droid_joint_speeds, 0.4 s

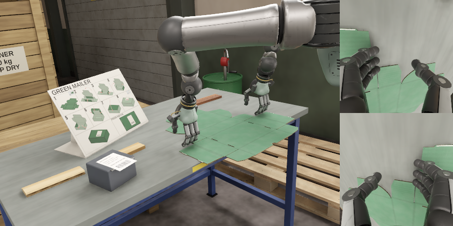R joints 86 42 -110 93 -54 -19 -42, 619 -240 36, 34 1 -94, -94 0 -34, 64, tips 0 -40 145, 23 42 147, 0 42 147, -23 41 147. L joints 90 39 -117 94 -51 -18 -38, 617 230 39, 34 0 -94, 94 0 34, 64, tips 0 40 145, 23 -42 147, 0 -42 147, -23 -42 147. Torso joints 761. Base. Camera -277 969 541, 75 -58 -33, -63 -77 -8

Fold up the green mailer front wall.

[0.07, -0.13, 0.15, -0.07, -0.22, 0.38, 0.32, 0.52, 0.000, 0.000, 0.000, 0.000, -0.009, -0.001, 0.000, -0.009, -0.001, 0.000, -0.011, -0.001, 0.13, 0.01, 0.02, 0.51, -0.16, -0.22, 0.44, 0.52, 0.000, 0.000, 0.000, 0.000, 0.010, -0.001, 0.000, 0.011, 0.000, 0.000, 0.010, -0.001, -0.001, 0.000, 0.000, 0.000]
